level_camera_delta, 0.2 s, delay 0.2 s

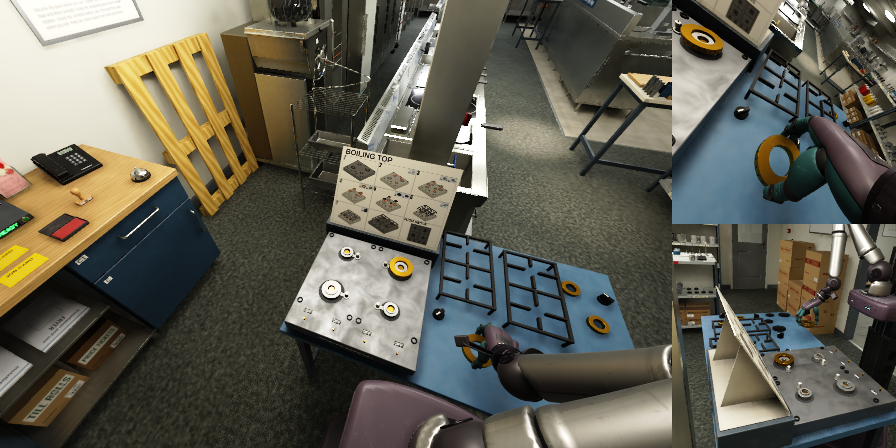R 389 753 213, 0 100 0, 51 0 86, 76, tips 16 1 125, 24 92 126, 6 92 125, -10 43 56, -22 42 51. Base. Camera 886, 0 75 66, 100 0 0

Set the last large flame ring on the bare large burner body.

R397500553500500500486t501527499i499486500m500486498r500500500l500500500
